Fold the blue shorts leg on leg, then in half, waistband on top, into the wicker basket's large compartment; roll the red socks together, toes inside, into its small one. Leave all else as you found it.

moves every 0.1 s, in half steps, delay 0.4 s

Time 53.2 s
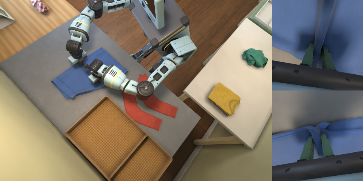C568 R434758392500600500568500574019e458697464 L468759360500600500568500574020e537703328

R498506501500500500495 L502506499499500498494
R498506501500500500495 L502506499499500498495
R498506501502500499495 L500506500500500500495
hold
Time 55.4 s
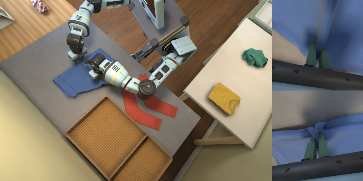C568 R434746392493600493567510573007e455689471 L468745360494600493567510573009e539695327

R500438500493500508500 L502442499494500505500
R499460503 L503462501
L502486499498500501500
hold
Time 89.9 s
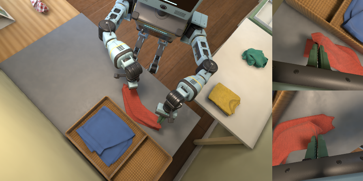C568 R516730342500600500475500597004e482686410 L562730286484589457406500535004e624691362

R491518491 L491518491
R500520500 L500522500500500500500
R508524507 L508524507504500500500
R513528513 L513526513506500499500
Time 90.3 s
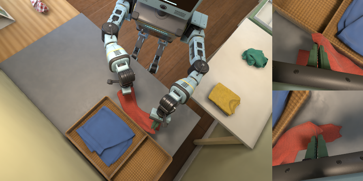C568 R509733336500600500475500597004e486688408 L556733279482585451406500535004e617694362

R516530519 L516530519507500496500e524504499
R518532522 L520532521509500495500
R520532521 L520530521509500495500
R519528520 L520530521508500498500
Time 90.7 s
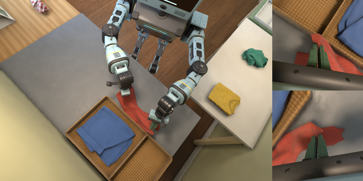C568 R510738336500600500475500597004e483691408 L556738279482586452406500535004e618696362

R518526518 L516528519508500498500
R515526517 L515526517507500496500
R513524516 L513522516509500495500
R514522515e493500504 L514522515510500497500
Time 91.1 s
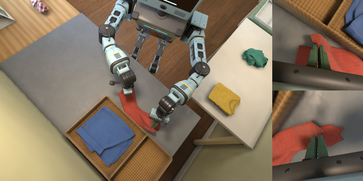C568 R514745341500600500475500597004e479694410 L560745284484589457406500535004e624698361

R514522515e493502504 L514522515510500497500
R514520515 L514522515509500495500
R512522514 L512520514509500495500
R512520514 L512516514509500495500
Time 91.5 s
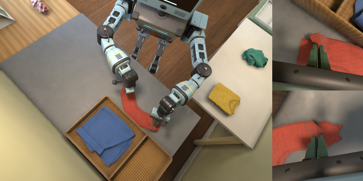C568 R517750344500600500475500597004e477696410 L563750287486592463406500535004e626700361

R510516511 L510512511
R505506506 L504506504
R501500502 L503502501502500499500
L500500500
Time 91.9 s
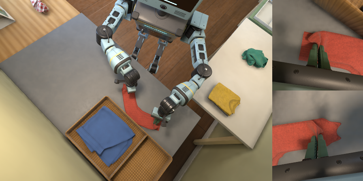C568 R520755348500600500475500597004e475697411 L566755291488594469406500535004e627701361

hold
hold
hold
R500496500 L504496504
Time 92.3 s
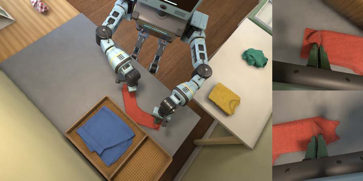C568 R521756349500600500475500597004e475698411 L567756292490595471406500535004e628702361

R500492500 L511492508
R501488502 L513490507
R500490504500500500511 L512492505500500500511
R498492505 L507494501
R496494506500500500516 L506494499500500500521
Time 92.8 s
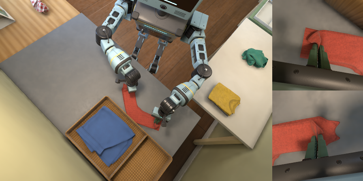C568 R521756349500600500475500597004e475697411 L567755292490595471406500535004e629701361

R496496506 L507494496
R497496508500500500515 L507494496500500500516
R499494507 L507494496
R498492505502500499506 L506490499
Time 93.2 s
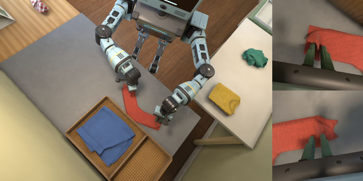C568 R521753350500600500475500597022e474696411 L569754293490595471406500535022e632700361

R500488500 L507484501498502501500
R502484495500500500505 L507478505496504502503
R504480489 L511468508496504502500e523482502
R503478485500500500505 L513460509498504501500e525474505
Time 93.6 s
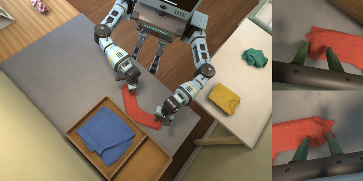C568 R520752351500600500475500597050e473696412 L571752293490595471406500535045e633700361

R506474481 L513450513498504501500
R505472479 L513450513498504501500
R503482487 L509468509
R500494496 L504490503500500500503
